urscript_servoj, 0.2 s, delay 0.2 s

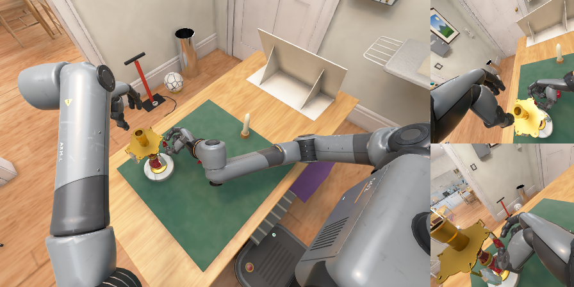R joints 39 10 -53 92 -15 -73 142, 647 101 152, 58 64 -50, 67 -73 -16, 11, tips 17 27 108, 26 65 109, 6 44 74, -13 40 66. L joints 82 59 -52 82 101 -74 -13, 672 153 340, 1 0 -100, -58 81 -1, 57, tips 17 -10 123, 27 -83 125, 6 -83 124, -13 -40 67. Torso joints 672. Camera 240 243 762, 39 -37 -84, -72 -70 -3
servoj([0.6778, 0.1819, -0.9232, 1.6027, -0.2570, -1.2702, 2.4811]) # right
rq_move(227) # right
set_thumb([0.017, 0.027, 0.108]) # right
set_index([0.026, 0.065, 0.109]) # right
set_middle([0.006, 0.044, 0.074]) # right
set_ring([-0.013, 0.040, 0.066]) # right
servoj([1.4289, 1.0303, -0.9013, 1.4250, 1.7616, -1.2958, -0.2271]) # left
rq_move(105) # left
set_thumb([0.017, -0.010, 0.123]) # left
set_index([0.027, -0.083, 0.125]) # left
set_middle([0.006, -0.083, 0.124]) # left
set_ring([-0.013, -0.040, 0.067]) # left
set_torso([0.672])

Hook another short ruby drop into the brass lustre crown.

servoj([0.7001, 0.1386, -0.9427, 1.5578, -0.3064, -1.3510, 2.5556]) # right
rq_move(226) # right
set_middle([0.006, 0.044, 0.075]) # right
servoj([1.4304, 1.0299, -0.9010, 1.4238, 1.7619, -1.2969, -0.2269]) # left
rq_move(104) # left
set_thumb([0.017, -0.010, 0.124]) # left
set_index([0.027, -0.084, 0.124]) # left
set_middle([0.006, -0.083, 0.125]) # left
set_torso([0.671])
